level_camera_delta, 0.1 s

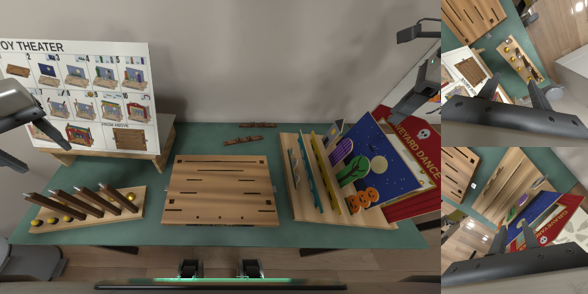R 398 241 283, 0 100 0, 66 0 76, 32. L -330 245 175, 0 100 0, -71 0 -71, 60. Base. Head 0 52. Camera 531, 0 79 61, 100 0 0

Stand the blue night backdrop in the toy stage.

R517511500500532500500 L500500500 B500500500 E500500
